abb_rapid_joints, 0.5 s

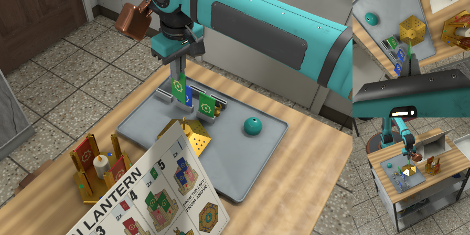R joints -13 11 79 0 89 6, 757 159 1029, 0 -1 -100, -12 99 -1, 3. Base. Camera 259 492 1581, 54 -35 -77, -56 -83 -2
MoveAbsJ [-13.0,11.3,79.0,-0.5,89.3,6.3], vmax, fine, tool0;
g_MoveTo 2.7;
Set_base [0.0,0.0,0.0];

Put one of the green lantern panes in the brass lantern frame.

MoveAbsJ [-23.8,14.2,74.6,-0.3,90.8,27.3], vmax, fine, tool0;
g_MoveTo 0.0;
Set_base [0.0,0.1,0.0];
